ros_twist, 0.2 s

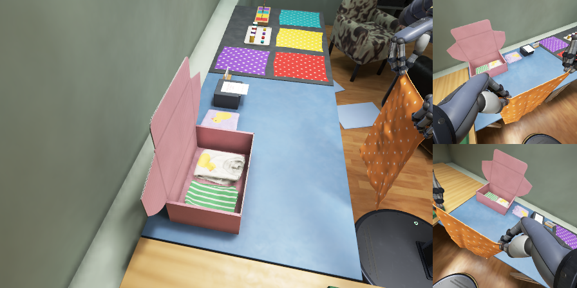R 434 -102 1173, -11 30 -95, 99 9 -8, 0, tips 14 42 124, 22 49 125, 8 51 127, -13 47 121, -28 50 110. L 433 108 1173, -12 -43 -90, -99 10 8, 0, tips 14 -47 123, 22 -53 126, 5 -53 127, -12 -47 121, -28 -49 110. Base. Camera 812 648 1588, 14 -66 -73, -98 -19 -1

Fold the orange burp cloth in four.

right_twist: {linear: {x: 0.000, y: 0.000, z: 0.000}, angular: {x: 0.01, y: 0.01, z: 0.01}}
right_gripper: {position: 0.000}
right_thumb: {thumb_x: 0.000, thumb_y: 0.000, thumb_z: 0.000}
right_index: {index_x: 0.000, index_y: 0.000, index_z: 0.000}
right_middle: {middle_x: 0.000, middle_y: 0.000, middle_z: 0.000}
right_ring: {ring_x: 0.000, ring_y: 0.000, ring_z: 0.000}
right_little: {little_x: 0.000, little_y: 0.000, little_z: 0.000}
left_twist: {linear: {x: 0.000, y: 0.002, z: -0.001}, angular: {x: 0.00, y: 0.00, z: 0.00}}
left_gripper: {position: 0.000}
left_thumb: {thumb_x: 0.000, thumb_y: 0.000, thumb_z: 0.000}
left_index: {index_x: 0.000, index_y: 0.000, index_z: 0.000}
left_middle: {middle_x: 0.000, middle_y: 0.000, middle_z: 0.000}
left_ring: {ring_x: 0.000, ring_y: 0.000, ring_z: 0.000}
left_little: {little_x: 0.000, little_y: 0.000, little_z: 0.000}
cmd_vel: {linear: {x: 0.000, y: 0.000}, angular: {z: 0.00}}
